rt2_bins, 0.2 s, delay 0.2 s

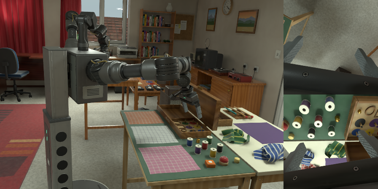R 501 -486 201, 36 -7 -93, 9 100 -4, 110. L 356 423 317, 0 0 -100, 0 100 0, 110. Base. Camera -403 -1409 642, 51 82 -27, 86 -51 5

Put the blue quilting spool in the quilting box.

0 123 124 125 130 127 115 0 128 128 128 128 128 128 0 128 128 128
